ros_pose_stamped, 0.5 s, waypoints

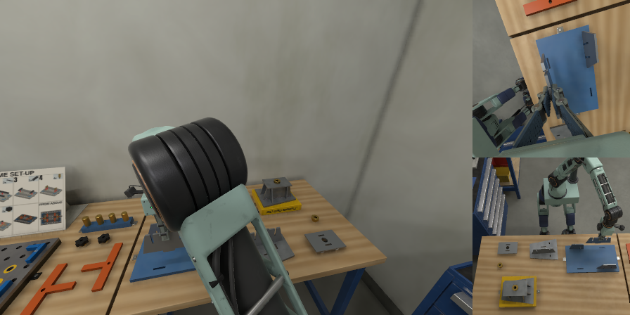R 485 237 1034, 0 0 -100, 100 -5 0, 5. Base. Camera 10 113 1511, 88 -23 -41, -25 -97 0
pose: {position: {x: 0.4854, y: 0.2374, z: 1.0339}, orientation: {x: 0.724, y: 0.690, z: -0.002, w: 0.000}}
gripper: {position: 0.0053}
base: {forward: 0.0000, left: 0.0000, turn_left: 0.000}

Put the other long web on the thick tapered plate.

pose: {position: {x: 0.4650, y: 0.0376, z: 1.0425}, orientation: {x: 0.715, y: 0.699, z: -0.009, w: -0.006}}
gripper: {position: 0.0000}
base: {forward: 0.0000, left: 0.0003, turn_left: 0.000}
